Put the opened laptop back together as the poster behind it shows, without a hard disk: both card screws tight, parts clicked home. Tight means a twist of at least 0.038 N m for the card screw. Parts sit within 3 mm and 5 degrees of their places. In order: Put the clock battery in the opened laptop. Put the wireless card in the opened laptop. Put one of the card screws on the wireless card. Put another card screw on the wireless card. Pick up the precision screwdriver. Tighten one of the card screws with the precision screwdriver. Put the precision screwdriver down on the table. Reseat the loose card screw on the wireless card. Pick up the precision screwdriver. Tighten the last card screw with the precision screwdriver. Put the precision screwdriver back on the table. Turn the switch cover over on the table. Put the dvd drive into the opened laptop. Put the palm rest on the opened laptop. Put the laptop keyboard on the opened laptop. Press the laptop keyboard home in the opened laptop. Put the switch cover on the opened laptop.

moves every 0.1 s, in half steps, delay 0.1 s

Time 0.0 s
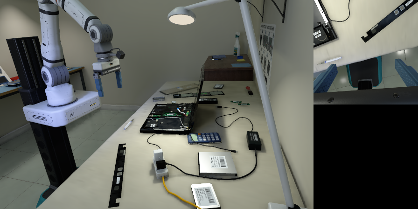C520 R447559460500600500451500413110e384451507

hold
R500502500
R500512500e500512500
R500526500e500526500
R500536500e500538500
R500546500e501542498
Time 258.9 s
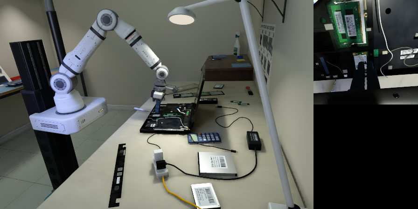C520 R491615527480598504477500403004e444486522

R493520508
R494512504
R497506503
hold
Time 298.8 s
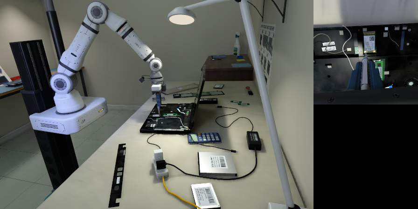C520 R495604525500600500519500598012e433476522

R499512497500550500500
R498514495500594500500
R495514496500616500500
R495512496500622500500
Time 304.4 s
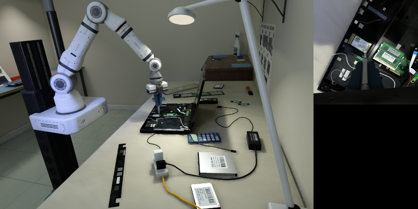C520 R495604524500600500588500548012e432476522

R504500506500380500500
R504500506500388500500
R501500503500428500500
R500502500
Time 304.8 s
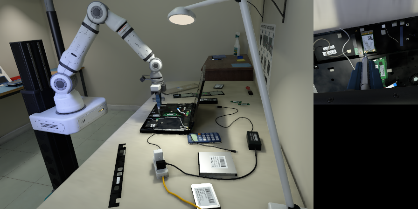C520 R495604525500600500521500598012e433476522

R500508500500496500500
R500512500500508500500
R499512497500550500500
R498512495500594500500
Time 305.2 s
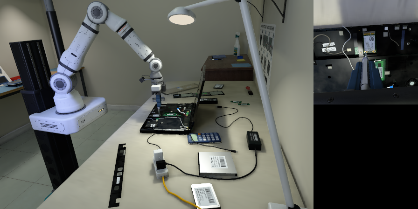C520 R495604525500600500525500597012e433477522

R496514494500618500500
R495512496500622500500
R494512498500622500500
R492514499500624500500
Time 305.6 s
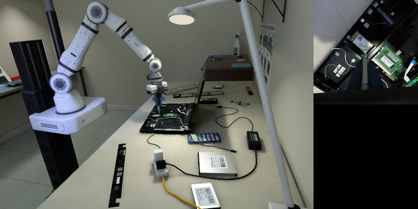C520 R494604524500600500593500536012e433476522

R491514501500624500500
R493514502502622501500
R494512504502622501500
R494512504502624501500
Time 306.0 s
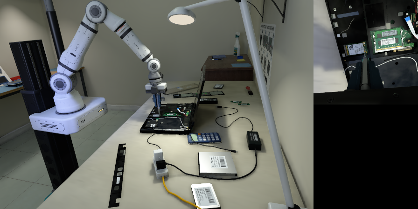C520 R493604524501600500592499460012e432476522

R495514507502624501500
R495514507504622501500
R497512507504622501500
R499512508502622501500
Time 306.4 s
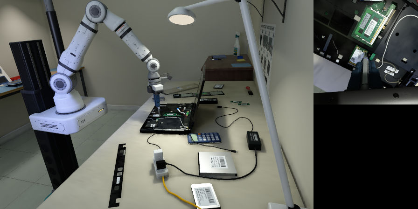C520 R492604525501600499526499403012e432475522

R501512509502624501500
R501512509504624500500
R503512508504622500500
R504512506504622500500
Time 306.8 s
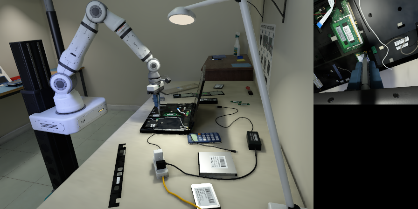C520 R493604526501600499441500420012e432475523

R506512507502622501500
R507512505503622499500
R507512503503624499500
R506512500503624499500
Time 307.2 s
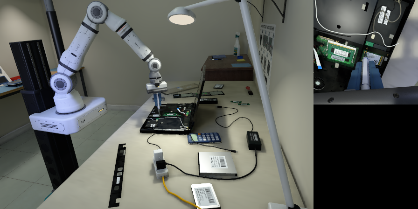C520 R494604527500600499400500495012e433476524

R507512498503622499500
R505512498503622497500
R503512497503624499500
R504512495501616498500
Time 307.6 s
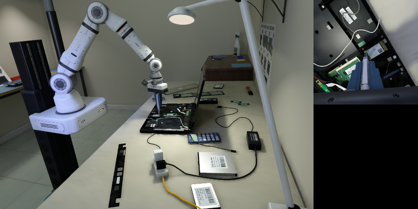C520 R495604527500600500434500575012e433477523

R503514497501574498500
hold
R502512501500506500500
hold
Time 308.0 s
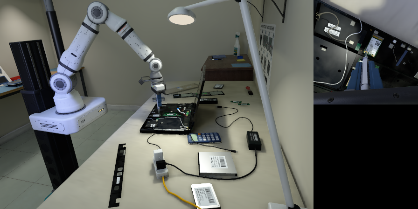C520 R495604526500600499472500596012e433477523

hold
R500504500
R500498500501494498500
R499496502501452498500
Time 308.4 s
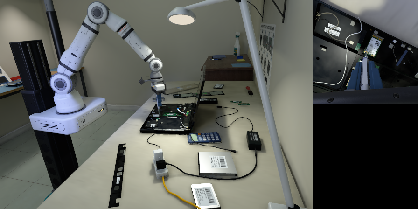C520 R495604526500600499470501595012e433477523

R499496504500406500500
R496498505500384500500
R496500505500380500500
R494500504500380500500
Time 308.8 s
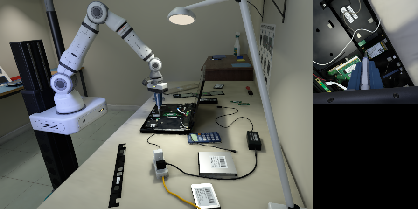C520 R495604527501600500412501547012e432476523

R493500502499380502500
R493500502499380502500
R494500500500378500500
R494500498500378500500
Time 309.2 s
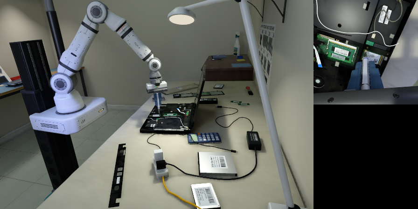C520 R494604527500600500404500472012e432476523

R495500496500380500500
R496500494498380499500
R496500494498380499500
R498500495500380500500
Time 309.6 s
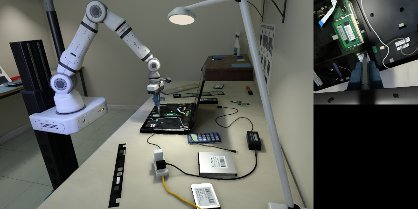C520 R492604526501600500473500404012e431475523

R500500494500380500500
R500500494498378499500
R500500494498378499500
R502498494498380499500
